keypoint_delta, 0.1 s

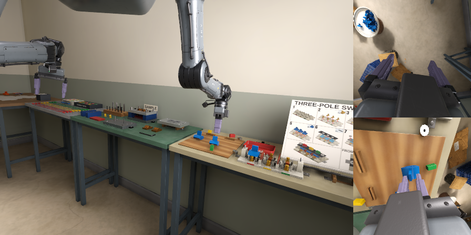R 227 257 929, -8 98 -19, -35 -21 -92, 23. L -591 97 872, -21 97 10, 90 15 41, 94. Base. Camera 334, 1 21 98, 100 -5 0

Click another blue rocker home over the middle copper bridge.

R496504507500499494498500504 L500500500 B500500500
